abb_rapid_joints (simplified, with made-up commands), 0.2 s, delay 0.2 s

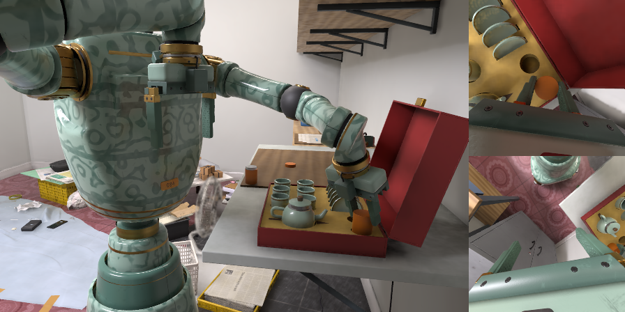R joints 110 43 -82 124 -116 122 -139, 384 -156 260, 0 0 -100, 0 100 0, 110. L joints 85 8 -85 57 97 -123 -15, 617 139 76, 13 41 -90, 96 -29 1, 41. Torso joints 289. Base. Camera 823 -562 362, -61 76 -23, 78 63 1
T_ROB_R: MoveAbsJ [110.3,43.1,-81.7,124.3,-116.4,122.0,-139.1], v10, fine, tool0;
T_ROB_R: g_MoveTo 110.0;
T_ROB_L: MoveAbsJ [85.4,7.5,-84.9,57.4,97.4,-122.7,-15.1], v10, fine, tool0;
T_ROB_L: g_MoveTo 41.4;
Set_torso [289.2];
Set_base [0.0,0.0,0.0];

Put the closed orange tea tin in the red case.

T_ROB_L: MoveAbsJ [85.2,7.5,-85.0,57.4,97.1,-122.3,-15.2], v10, fine, tool0;
T_ROB_L: g_MoveTo 31.4;
Set_base [0.0,0.1,0.0];
